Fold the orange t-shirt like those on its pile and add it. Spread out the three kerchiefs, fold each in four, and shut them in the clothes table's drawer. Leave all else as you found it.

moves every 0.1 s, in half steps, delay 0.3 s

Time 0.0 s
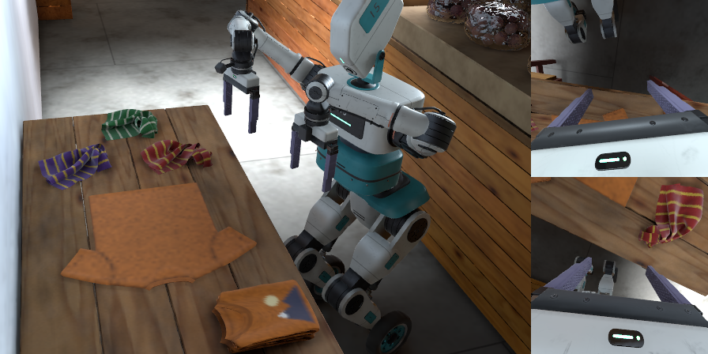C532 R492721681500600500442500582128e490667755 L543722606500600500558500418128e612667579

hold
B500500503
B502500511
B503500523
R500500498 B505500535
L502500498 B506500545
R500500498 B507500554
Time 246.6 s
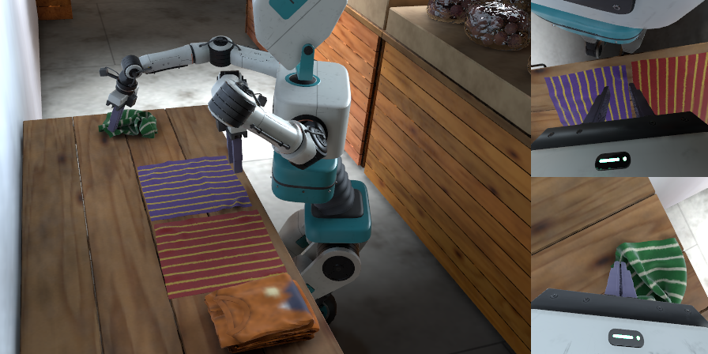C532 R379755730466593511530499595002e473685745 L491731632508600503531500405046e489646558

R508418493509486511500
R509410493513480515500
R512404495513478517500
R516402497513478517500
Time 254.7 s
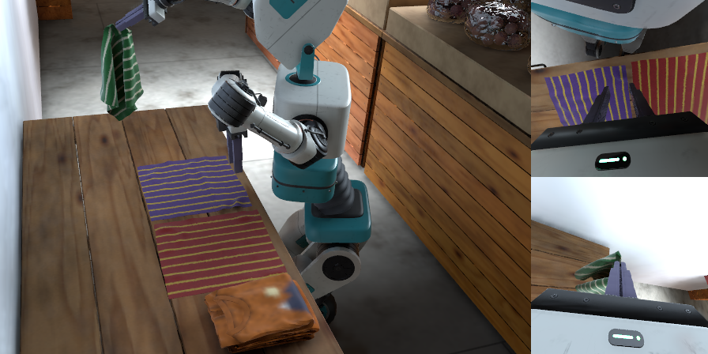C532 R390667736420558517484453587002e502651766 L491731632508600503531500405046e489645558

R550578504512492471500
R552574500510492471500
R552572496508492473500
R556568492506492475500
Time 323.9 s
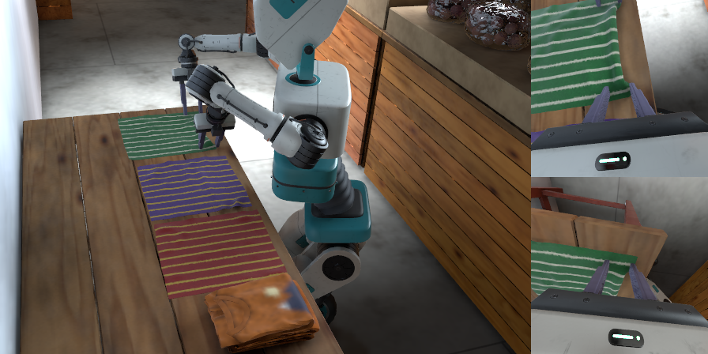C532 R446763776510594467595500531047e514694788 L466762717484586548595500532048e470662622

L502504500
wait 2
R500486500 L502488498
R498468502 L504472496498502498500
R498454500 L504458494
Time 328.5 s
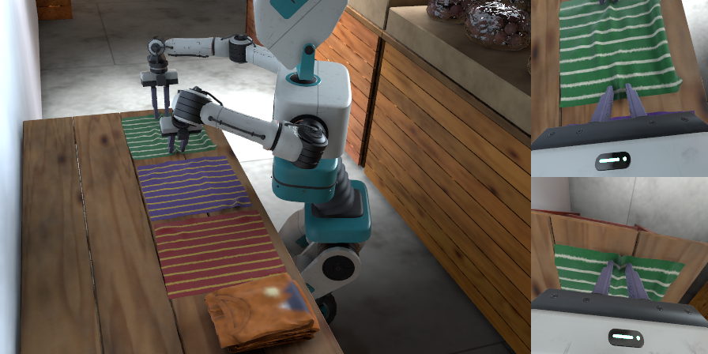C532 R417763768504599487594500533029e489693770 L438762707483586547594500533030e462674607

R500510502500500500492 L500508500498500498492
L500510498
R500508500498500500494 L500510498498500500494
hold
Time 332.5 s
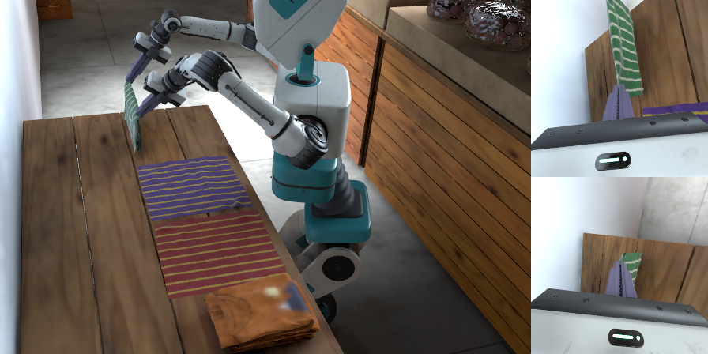C532 R390724759442581494578557526002e501685780 L410725697438573528578557525002e474649611

hold
hold
hold
hold
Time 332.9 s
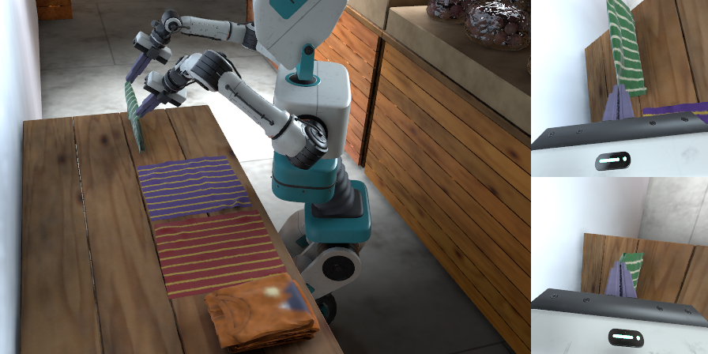C532 R390724759442581494577558526002e501685780 L410725697438573528578557525002e474649611

hold
hold
hold
hold
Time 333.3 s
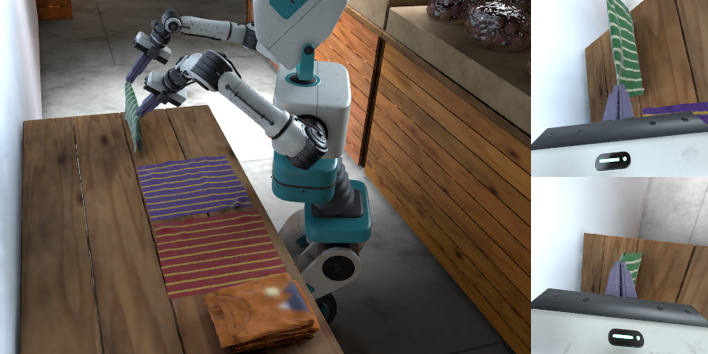C532 R390724759442581494578558526002e501685780 L410725697438573528578557525002e474649611

hold
hold
hold
hold
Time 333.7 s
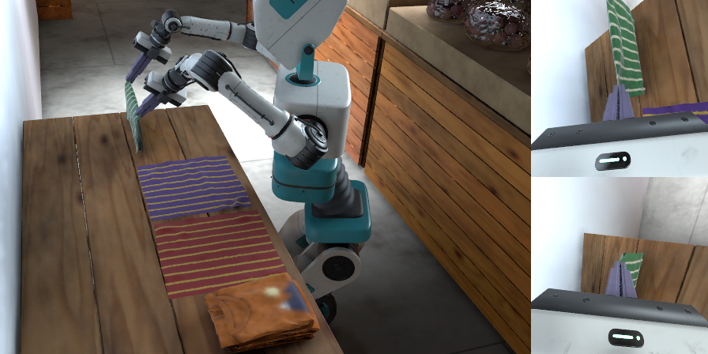C532 R390724759442581494578558526002e501685780 L410725697438573528578557525002e474649611

hold
hold
hold
hold
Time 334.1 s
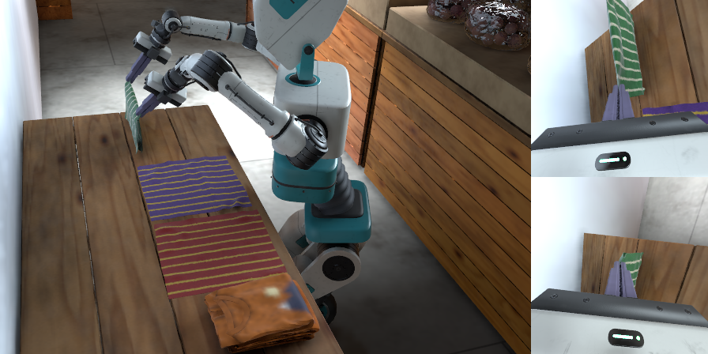C532 R390724759442581494578558526002e501685780 L410725697438573528578557525002e474649611

R504516502 L506514502
R508530503 L510528503
R513538507e515504511 L515536507
R517536507498500498500e519506513 L519534507
R523534506 L523534508
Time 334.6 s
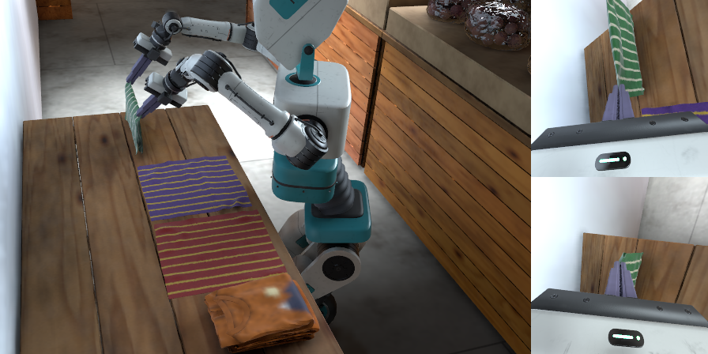C532 R391726760442581494578558526002e501686781 L411727697438573528578557526002e474649611

R527536508496498498500 L527534508
R529538510496496498500 L529536508
R531536510496496498500 L531538510
R533538511496498498500 L533538511
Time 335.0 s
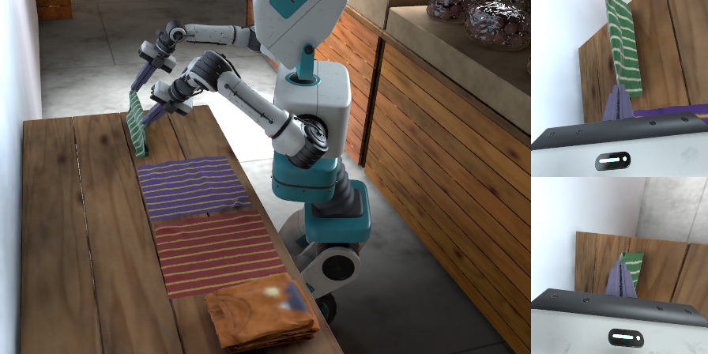C532 R396735761443582493578557525002e507688784 L416735699438573528578557526002e474651615

R535538511494496498500 L537538511e489526511
R537538511494496498500 L539538511e487530509
R537538513494496498500 L537538511e487532511
R539538511494496498500 L537536513e487534513
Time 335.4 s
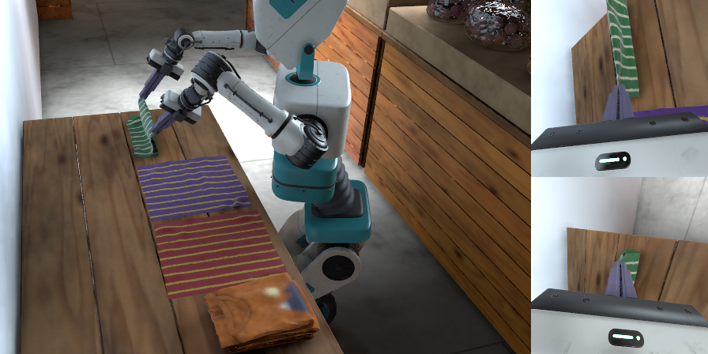C532 R402742763443582489578557525002e512691787 L422743701438573528578557525002e474653619

R537534511496496498500 L537534513e489532515
R535530511498498498500 L535530511e489534513
R533528511498498498500 L533526509e489534509
R531526510 L531526510e493530513
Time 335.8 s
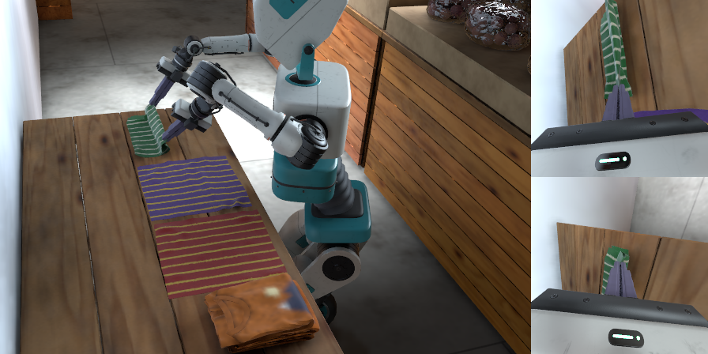C532 R411752766445582484578558525002e522694791 L432752704438573528578557525002e470662622

R531522508 L531524512e493530511
R529520510 L529522510e491536507
R527518508 L525518508
R516512505 L514510505
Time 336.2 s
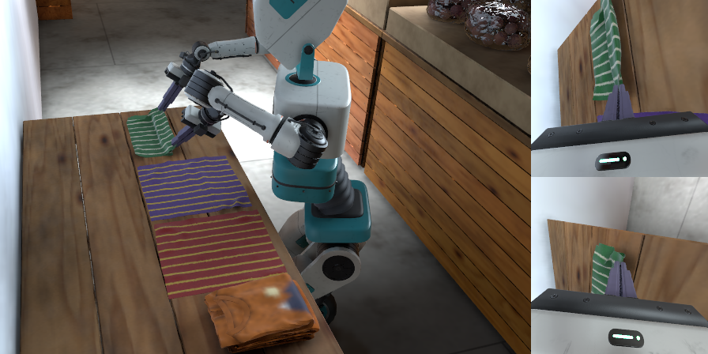C532 R417756768445582483578557526002e527695793 L438757706438573528578557525002e469667624

hold
L500500500
L500500500
R500498500500500500510 L500500500502500500510
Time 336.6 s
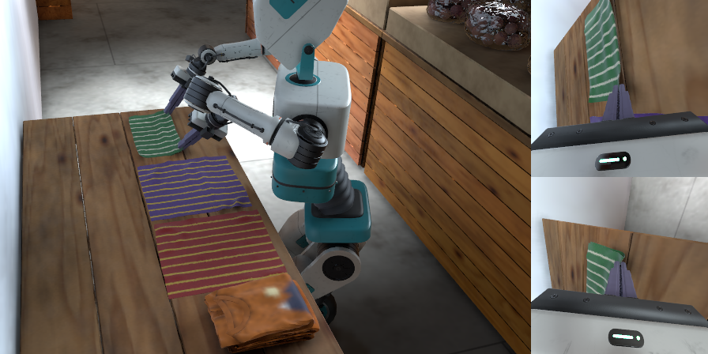C532 R422760770445582483578557526002e532695794 L442760708438573528578557525002e468672626

R502496500 L502498502502500502500
R504494500500500500522 L504496502500500502522
R506494502 L506494504
R506496504 L506494504
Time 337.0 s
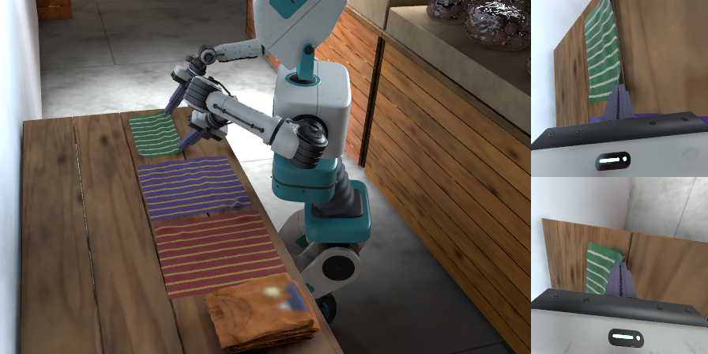C532 R422759770446582483578557526002e532695794 L442760708437572529578557526002e468672626

R506496502 L506496502
R506496502 L506496502
hold
L502500500
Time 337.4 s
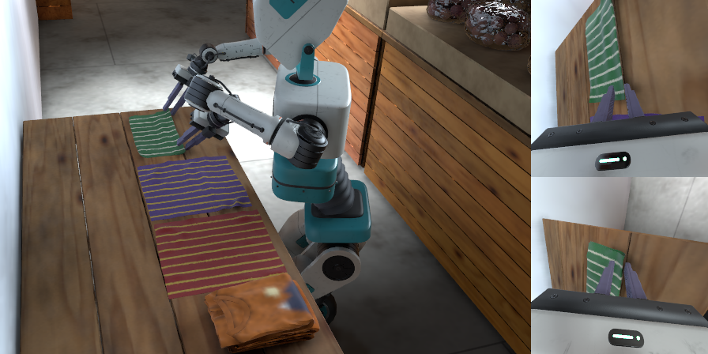C532 R423758770446582483578557526024e534695794 L444758708437572529578557526024e468672627

hold
hold
R515494507 L515494507502500498500
R529488514500500498500 L527488514
R531480514500500496500 L529482512500500496500
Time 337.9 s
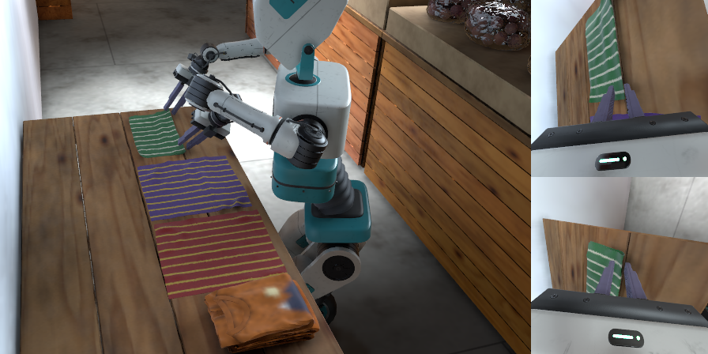C532 R424758770446582482578557526024e534694794 L444758709437572529578558526024e468671627

R525478506502498494504 L525480506502500494504
R518476501503498490500 L518476499503500490500
R514474495505500484508 L515472491503500484508
R511470491506500477500 L515468481504500476500
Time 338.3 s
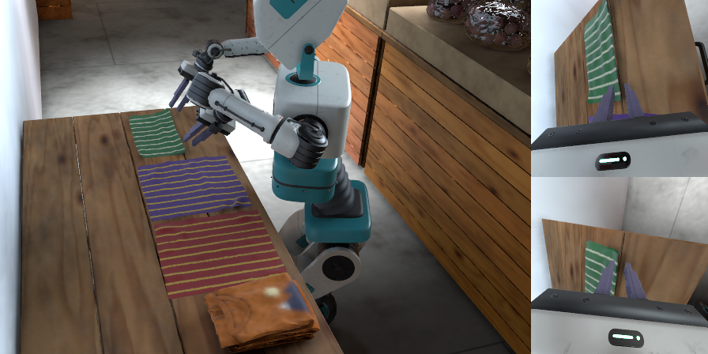C532 R429754773448583483579555526024e539693795 L450755711439574530580555526024e469670628

R511466487510500471504 L514464473506500469504
R509458481512500469500 L515458465507498467500
R505456482510500471500 L513456461508498471500
R503470488507500481500 L508472473505500482500
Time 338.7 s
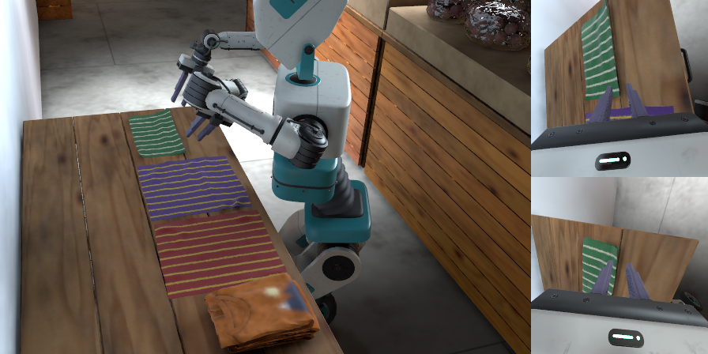C532 R432748771462591487587540529036e532692794 L453748707453582532587539528036e466667617

hold
R500502502500500498500
hold
hold
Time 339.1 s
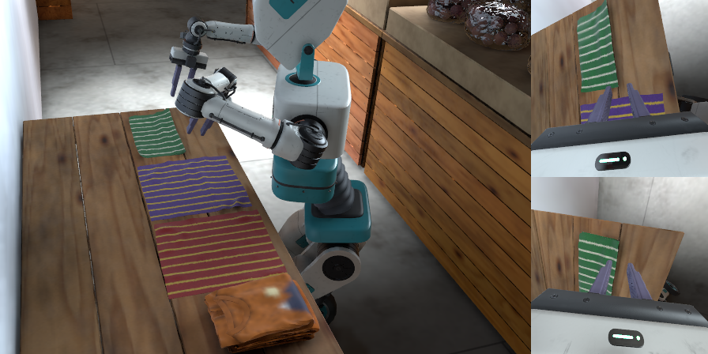C532 R433741768475596492592526531036e522690791 L455741701465587535592525530036e464666606

hold
R500500500
R498500494500508498500 L500498494500500498500
R491500485500520496500 L499494486502500496500
R484500477500528494503e469488488 L500492478504500494500
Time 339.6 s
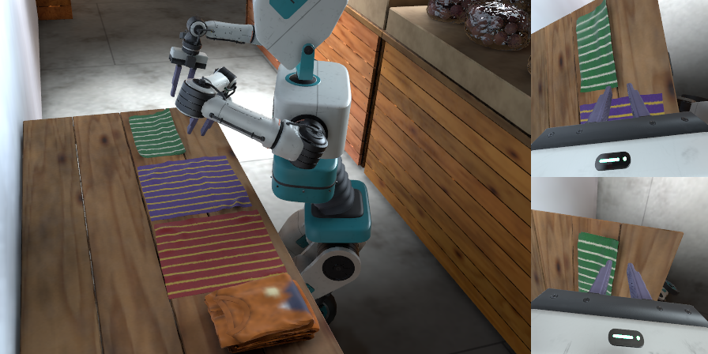C532 R433742768475597491592526530036e522690791 L455742701464587535592526530036e464666606

R484500475497532492500 L502494476504500494500
R486500477497532492504 L500494476502500494503
R486504477497530492500 L500494476501500492500
R486502477500530494505 L500492476503500492500
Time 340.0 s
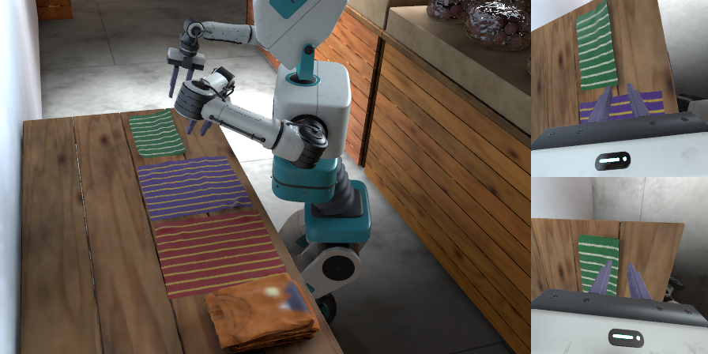C532 R431742765478597495596523515036e516688789 L455740698467587537593522530036e464666600

R486502477500532494500 L502494476504500494500
R486502475498532494500 L504494476504500494504
R488504475497530492500 L502494474502500494500
R488504477497530492503 L502494472502500494500e505498465
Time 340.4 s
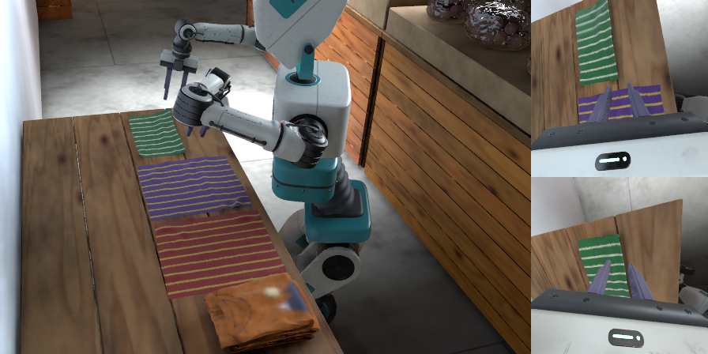C532 R428742760482598498598517492041e509687785 L455739693472588538594517531038e464667592

R488504477497532492500 L502494472504500494500e507498465
R488504477499532492500 L502494474503500492500
R488504475500530494500 L502494474501500492500
R488506475498530494500 L504496472502500494503
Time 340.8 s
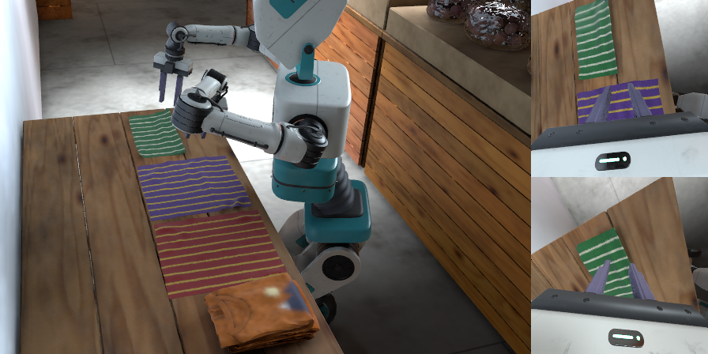C532 R425743755487599500595512471044e503687782 L456738688475588540594512531040e464667587

R490506477498530494500 L504496472504500494500
R488506477497530492503 L504496472504500494500
R488506475499532492500e476492476 L504496472502500494500
R490506475500532494504 L504496472502500494500
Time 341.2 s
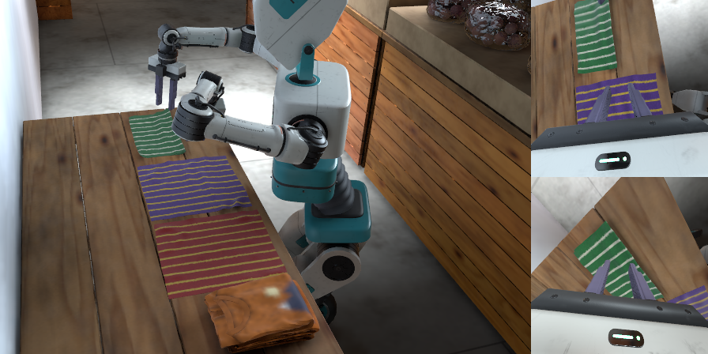C532 R423744749494600501584506446044e495687776 L457736681480588542595506531040e466669576

R490506477498530496500 L504496470502500494500
R490512477498530498500 L504496470502500498500
R488518477500532500500 L504496470502500500500
R488524477500532500500 L504496470502500500500
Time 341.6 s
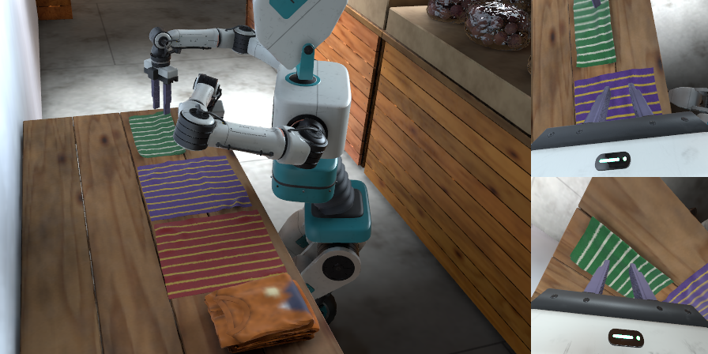C532 R420745744499600500569501428048e490686771 L457735674484588544595501531043e468671569

R488528477500532500500 L503498468502500500503
R490530477500532500503 L503498468502500500500
R490530477500532500500 L503498466502500500500
R492526481500524500500 L504498474502500502500
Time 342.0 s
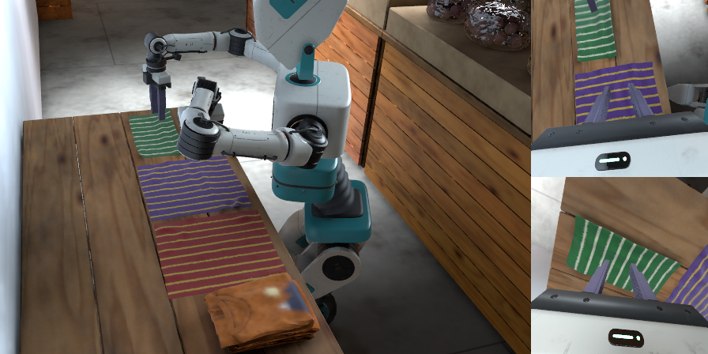C532 R418750738500600500550500413048e487688767 L458734668485588546595500531043e471672561

hold
R500502498500502502503 L500500498
hold
hold
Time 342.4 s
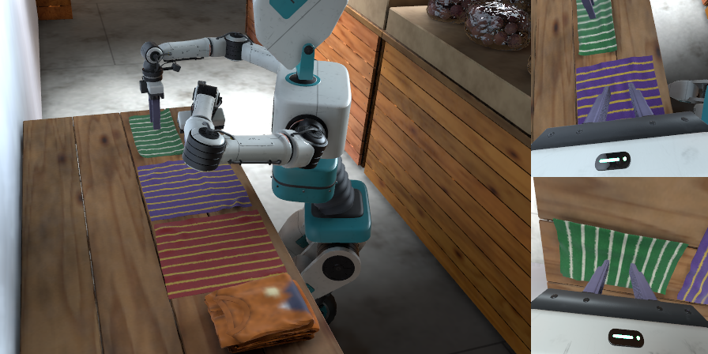C532 R416755734500600500531500405050e484690765 L459734661484587548595500531046e475674554

hold
hold
hold
hold
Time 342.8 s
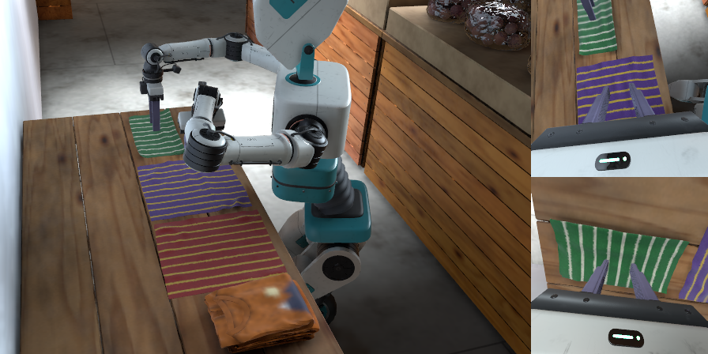C532 R416755734499600500531500405051e485690765 L459734661484587547595500531046e475674554

hold
L500498500
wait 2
L498500500
hold
R500502500
R500510500
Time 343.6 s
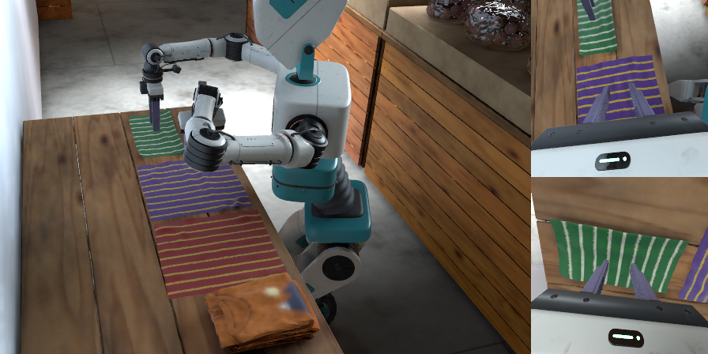C532 R416755734499600500531500405051e485690765 L459734661484587547595500531046e475674554

R500518500
R500522500
R500524502500500498500
R500522502
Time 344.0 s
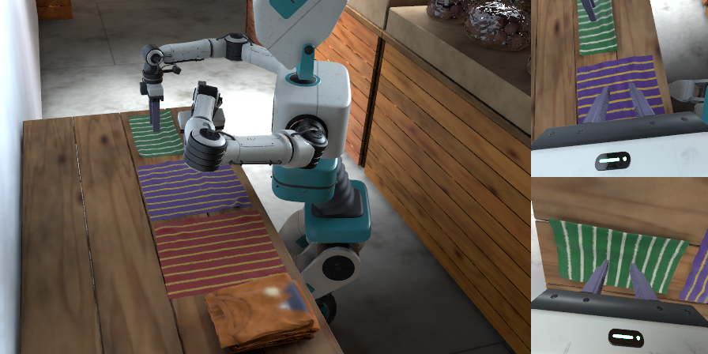C532 R416757734499600500531500405051e485691765 L459734661484587547595500531046e475674555

R498520500
R500514500
hold
hold
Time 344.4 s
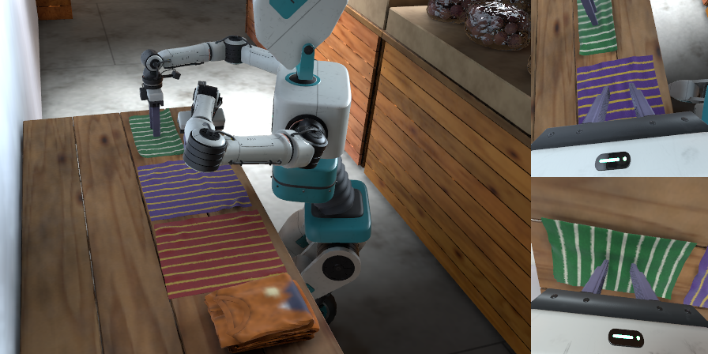C532 R416762734501600500531500405051e484693765 L459734661484587547595500531046e475674555

hold
R498500500
R498504500
R500508498
R502508500
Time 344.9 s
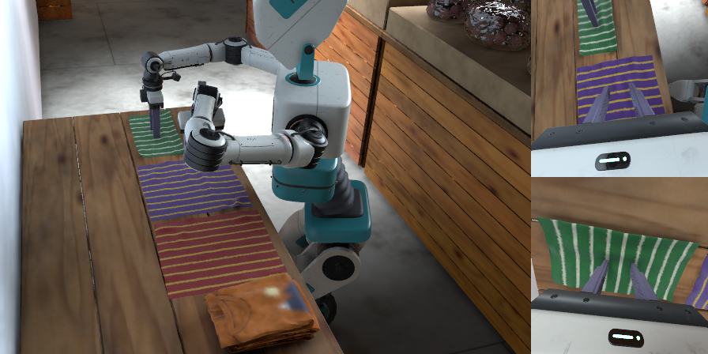C532 R416763734500600500531500405051e484693765 L459734661484587547595500531046e475674555

R500508500
R500512500
R502514500500500500490
hold
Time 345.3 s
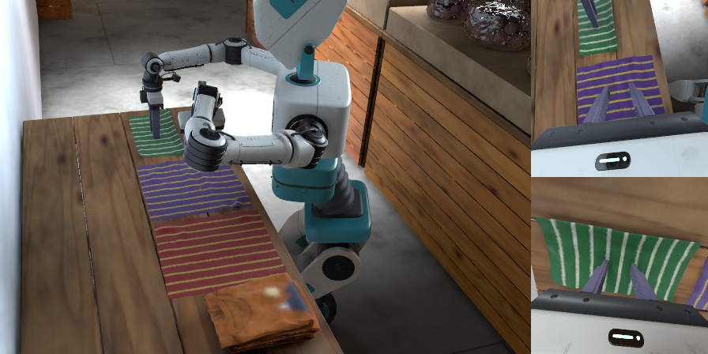C532 R416764734500600500531500405051e484694765 L459734661484587547595501531046e475674555

hold
R502512502
R500512502500500498490
R500512502500500498490
R502510500
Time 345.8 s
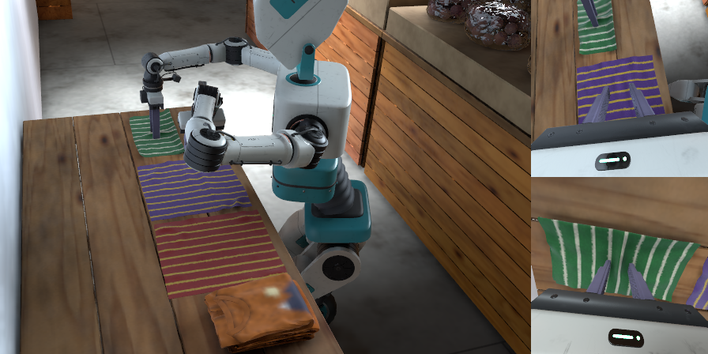C532 R416764734500600500531500405041e485694765 L459734661484587547595500531046e475674555

hold
R502510500500500500492
hold
hold
